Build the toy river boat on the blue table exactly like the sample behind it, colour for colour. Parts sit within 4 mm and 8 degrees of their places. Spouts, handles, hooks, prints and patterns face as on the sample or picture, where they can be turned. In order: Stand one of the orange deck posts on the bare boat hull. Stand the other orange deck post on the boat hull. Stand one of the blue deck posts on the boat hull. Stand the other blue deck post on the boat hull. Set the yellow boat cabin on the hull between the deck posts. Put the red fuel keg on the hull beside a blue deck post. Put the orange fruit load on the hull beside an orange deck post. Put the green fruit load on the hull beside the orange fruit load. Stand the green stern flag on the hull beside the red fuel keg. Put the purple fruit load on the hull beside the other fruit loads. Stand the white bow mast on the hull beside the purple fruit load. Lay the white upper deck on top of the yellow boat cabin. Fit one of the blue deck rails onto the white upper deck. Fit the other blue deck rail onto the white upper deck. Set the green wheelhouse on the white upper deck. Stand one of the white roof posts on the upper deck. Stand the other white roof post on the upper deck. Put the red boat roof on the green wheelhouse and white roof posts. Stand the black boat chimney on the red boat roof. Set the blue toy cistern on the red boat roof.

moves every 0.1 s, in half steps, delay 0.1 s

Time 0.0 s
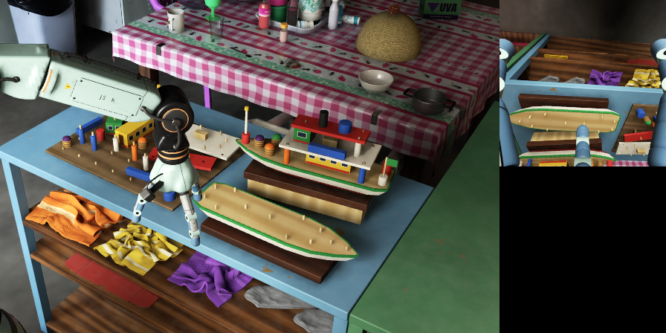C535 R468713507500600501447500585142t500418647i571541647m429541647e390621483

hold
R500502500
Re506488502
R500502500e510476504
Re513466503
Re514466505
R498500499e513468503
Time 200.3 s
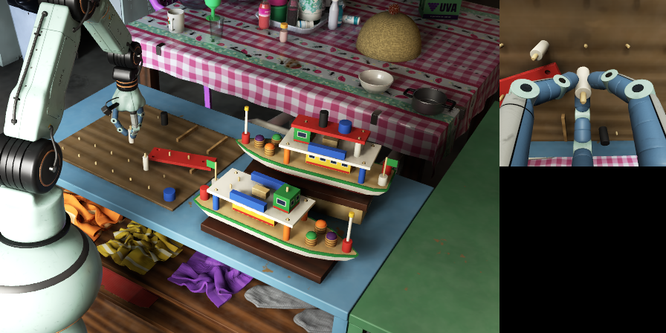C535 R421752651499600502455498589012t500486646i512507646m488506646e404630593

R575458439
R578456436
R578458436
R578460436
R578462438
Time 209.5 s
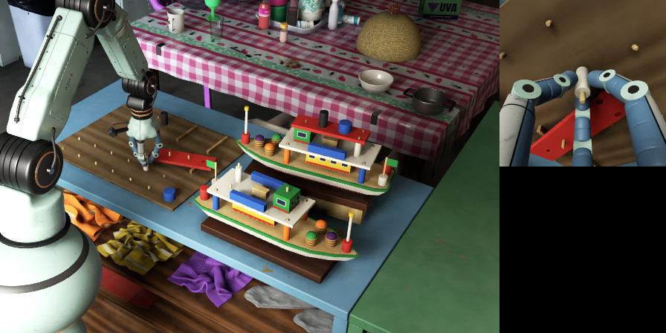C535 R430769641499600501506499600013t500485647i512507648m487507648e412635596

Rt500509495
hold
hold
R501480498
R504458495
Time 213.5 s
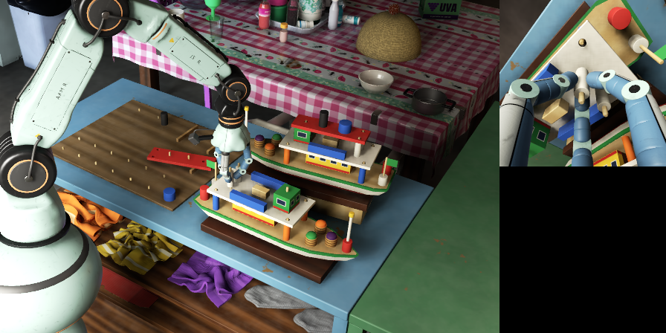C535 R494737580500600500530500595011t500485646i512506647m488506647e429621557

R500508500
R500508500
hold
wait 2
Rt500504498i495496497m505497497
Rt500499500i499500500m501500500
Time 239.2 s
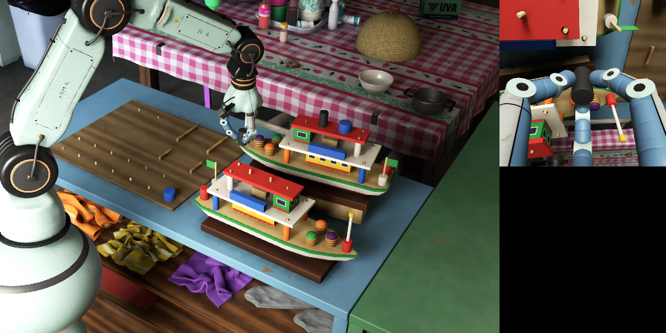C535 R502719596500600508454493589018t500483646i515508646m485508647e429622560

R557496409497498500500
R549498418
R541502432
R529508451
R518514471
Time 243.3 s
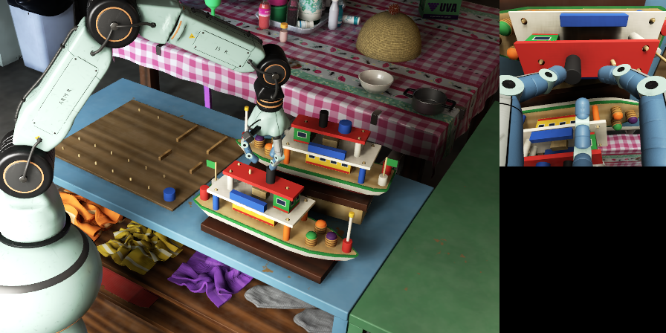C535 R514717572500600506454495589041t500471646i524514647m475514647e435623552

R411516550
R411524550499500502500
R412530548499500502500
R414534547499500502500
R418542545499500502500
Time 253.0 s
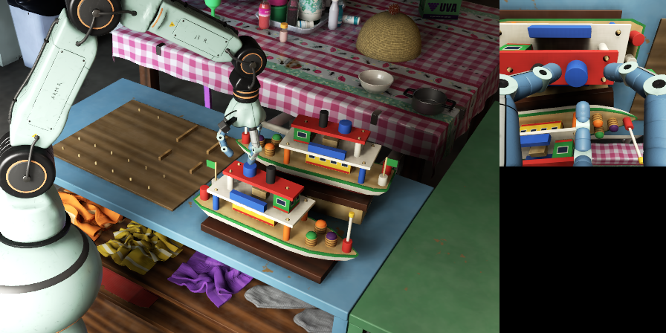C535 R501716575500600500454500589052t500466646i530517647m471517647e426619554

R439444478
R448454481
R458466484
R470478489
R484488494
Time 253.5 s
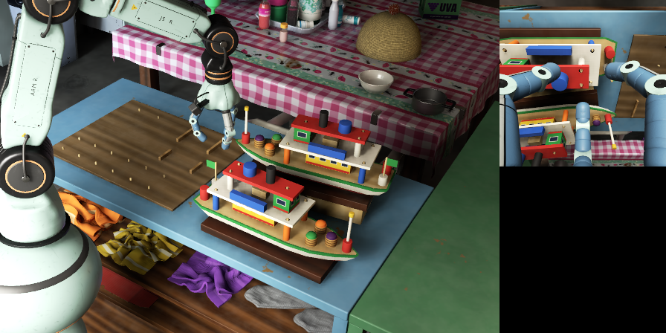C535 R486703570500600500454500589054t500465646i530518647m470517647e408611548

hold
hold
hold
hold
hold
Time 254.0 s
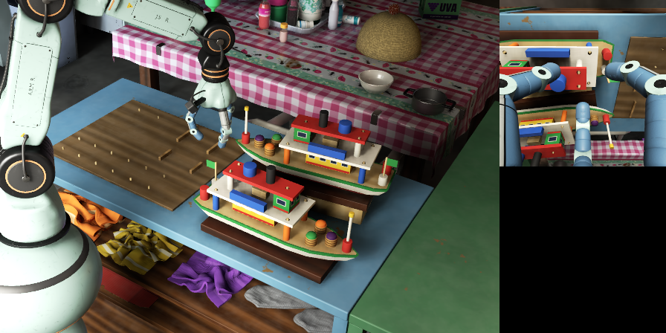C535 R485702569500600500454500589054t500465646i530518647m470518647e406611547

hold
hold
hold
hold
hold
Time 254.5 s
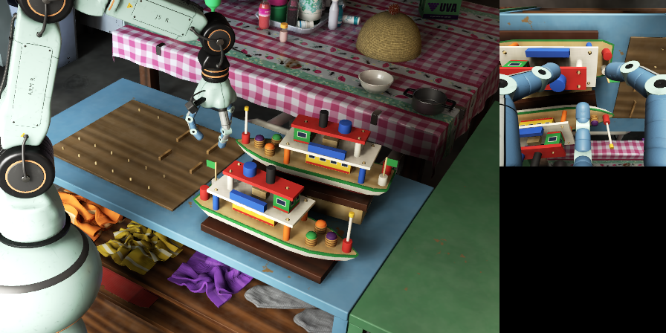C535 R485702569500600500454500589054t500465646i530518647m470517647e406611547

done
